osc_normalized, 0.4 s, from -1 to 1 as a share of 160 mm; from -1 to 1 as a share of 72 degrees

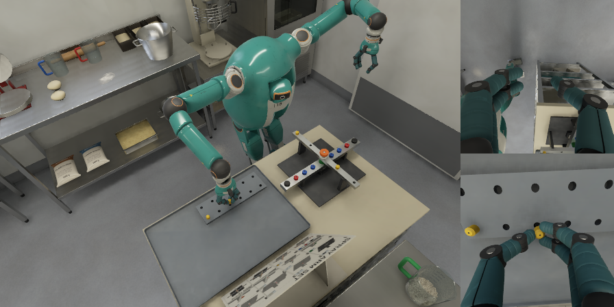R 351 -560 52, -1 4 -100, 13 99 4, 4, tips 0 -10 144, 12 11 146, -12 10 145. L 340 368 221, 1 0 -100, 99 -14 1, 40, tips 0 29 146, 12 -29 146, -12 -28 146. Base. Camera 892 -880 1099, -53 36 -76, 65 75 -10

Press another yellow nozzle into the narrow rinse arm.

[0.078, 0.432, 0.231, 0.000, 0.000, 0.000, 1.00, 0.000, 0.000, 0.000, 0.000, 0.009, 0.003, 0.000, 0.000, 0.000, 0.000, 0.000, 0.000, 0.000, 0.000, 0.000, 0.36, 0.000, 0.000, 0.000, 0.000, 0.000, 0.000, 0.000, 0.000, 0.000, 0.000, 0.000, 0.000]
